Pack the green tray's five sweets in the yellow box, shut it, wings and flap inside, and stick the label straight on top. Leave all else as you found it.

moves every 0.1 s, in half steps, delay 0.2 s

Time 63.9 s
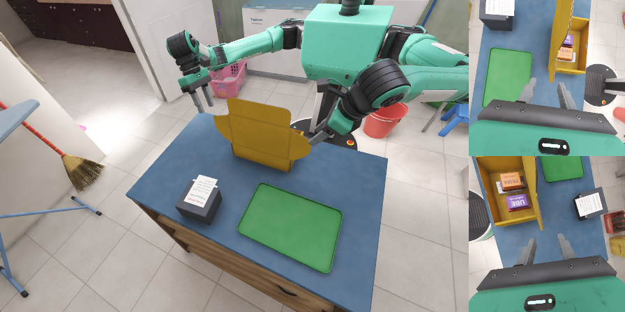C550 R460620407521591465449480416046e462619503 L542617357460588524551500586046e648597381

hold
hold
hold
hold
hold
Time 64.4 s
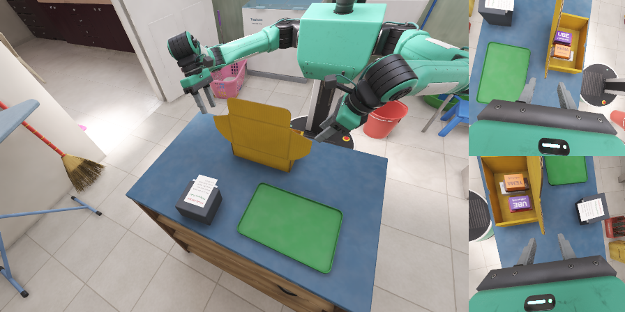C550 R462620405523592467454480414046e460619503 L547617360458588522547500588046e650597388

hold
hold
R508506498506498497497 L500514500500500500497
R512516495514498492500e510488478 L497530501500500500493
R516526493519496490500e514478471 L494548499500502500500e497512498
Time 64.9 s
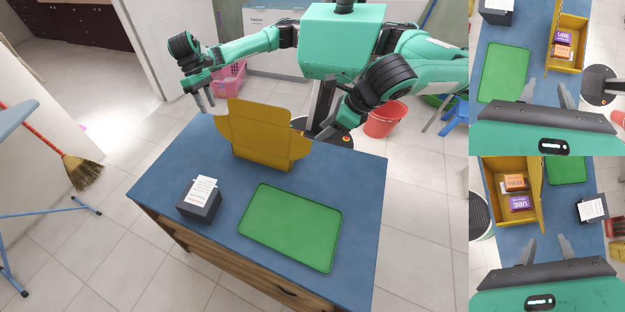C550 R462620406523591466454480414046e460619503 L547617361458588522547500588046e650597388

R518530492522496489490e516478468 L493556501500502500493e491532495
R518534492518496492500e514484476 L489550503e487540495
R518540492509498496493e508494486 L486542508500500500494e488526498
R517538494504500497500e503508495 L487530511
R513532498 L489526512
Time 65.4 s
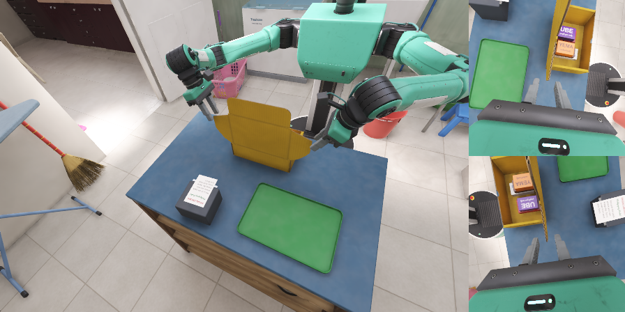C550 R466628403532593483456499410033e462615497 L545630361459588523548499588032e650603387

R508518498 L494516506
hold
hold
R503496502499500502474 L503496502500500500474
hold
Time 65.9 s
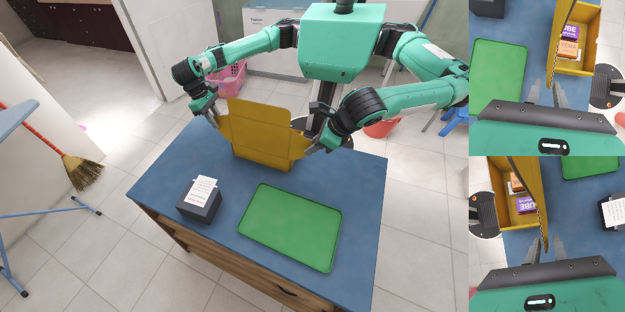C550 R468635402533593485456501410026e462617497 L542636362459588523548500588026e649606387

hold
hold
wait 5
L503498502
hold
hold
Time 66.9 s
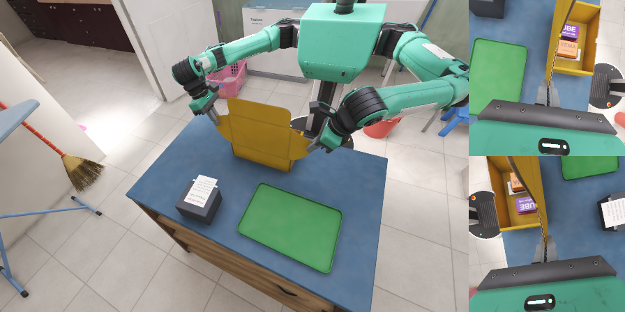C550 R468635402532593485456500410002e462617498 L542636362459588523548499588002e649605387

R504498505500508500504 L504498505502492501504
R506498510500516500500 L507498508502484501500
R509498512500524500500 L508498514499474502500
R510498515500532500500 L509498517500468500500
R511498513500534500500 L508498518502466501500
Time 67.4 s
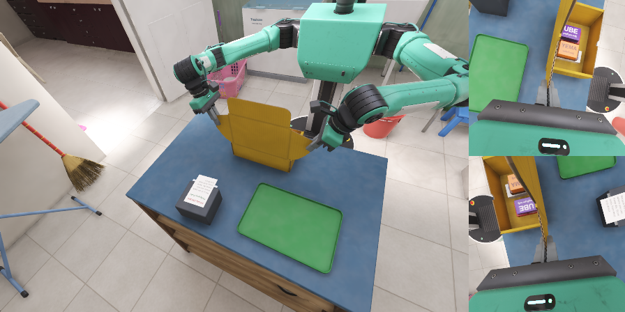C550 R469635403531593482448500414002e461617499 L543636363457588519540500592002e651605386

R511498513500534500500 L507498520502466501500
R514498512500534500500 L505498519500466500500
R514498512501534498500 L504498521500466500500
R515496511501534498500 L503498520501466498504
R515496511500534500500 L501498519501466498500
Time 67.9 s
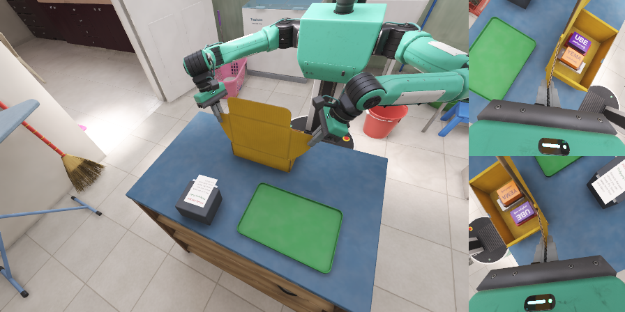C550 R471635406524593473426500433002e458619507 L544636368453588506511500599003e660603386

R516496509500534500500 L500498521500466500500
R517496507500534500500 L500498521500466500500
R517496507500534500500 L498498520500466500500
R517496507500534500500 L496498519500466500500
R518496505500534500500 L494498519501466498500
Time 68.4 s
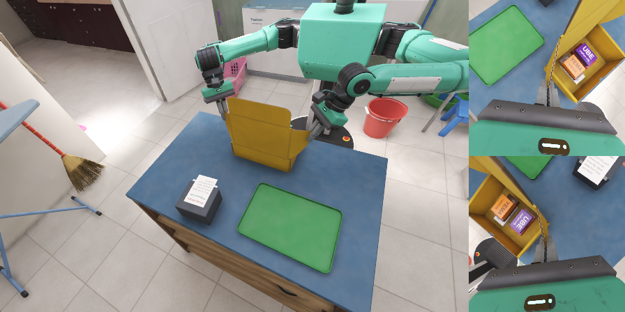C550 R475635409513593467407500464002e456620512 L544636373454588489475500597003e662598387

R519498504500534500500 L494498519500466500500e475474507
R519498504498532499500 L494498519500466500500
R520498505497532501500 L495500518499466502500
R521498503495532502500 L492500518496468503500
R522500506492532502500 L494502519494468503500
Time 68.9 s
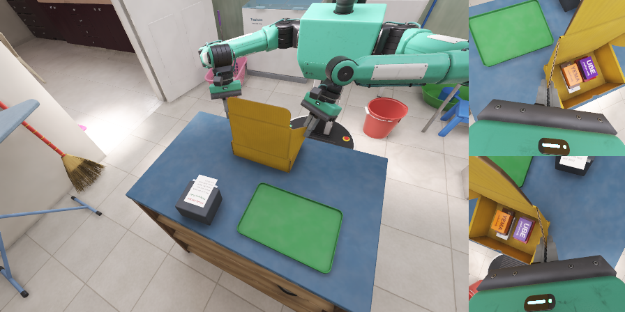C550 R479635410502593464400500494002e456619513 L542636378460588476448500585003e658592389

R522502506492532502500 L493502521493466505500
R523502504490532501500 L493504521493468505500
R521502503490532501500 L492504518492468507500
R520504505487530502500 L492506518492470509500
R521508507482526504500 L495510520487474511500
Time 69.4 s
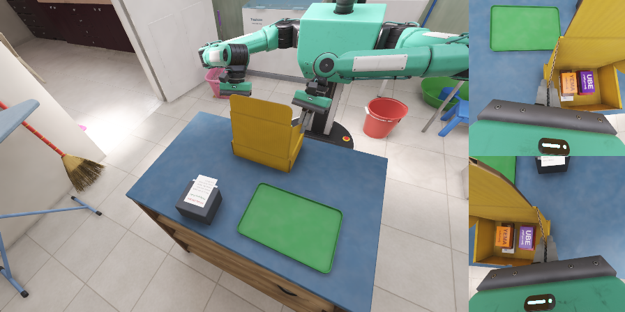C550 R484636411486590459404498529002e456619513 L539637383468584457422502562003e650587391

R521510512478522506500 L497514521483476514500
R520514514475518507500e494512519 L500518521480480516500e474496506
R517516514473514508500 L503520520478486515500
R516520516472508509500 L506522517475492516500
R514522517472502514500 L510526515472498514500
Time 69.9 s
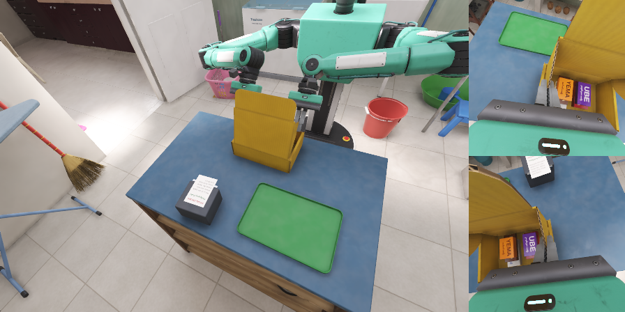C550 R489640413470579447413501550002e455622515 L538641389469571437410498543003e642585393

R508524518473496515504 L511526513471504511500
R506524517475492516500 L512526511472506509500
R506520515481490513500 L511522509478506506500e489510499
R505514512488492509500 L509516505485506503500
R503508506495496504500 L505508503493504501500
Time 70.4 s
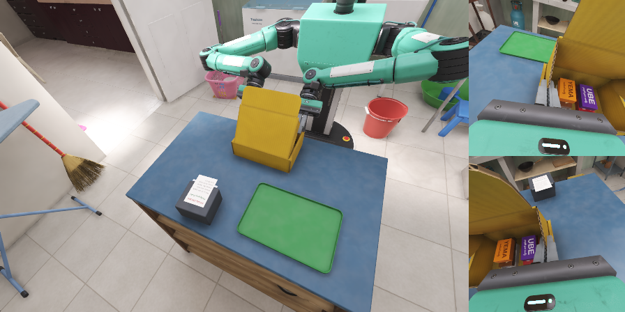C550 R491646417461559429413501549003e453629526 L540647392461549422410498544003e638588392

L504502500
R503500502501498498500
hold
hold
R503500502501498498513
hold
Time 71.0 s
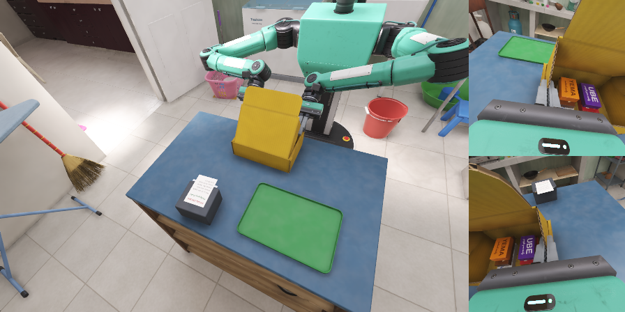C550 R491648418460552424411499546003e453631530 L541649393457542420412500547002e637589392

hold
R501498498501500498500
R503496502
R513482521
R520468541502500501504
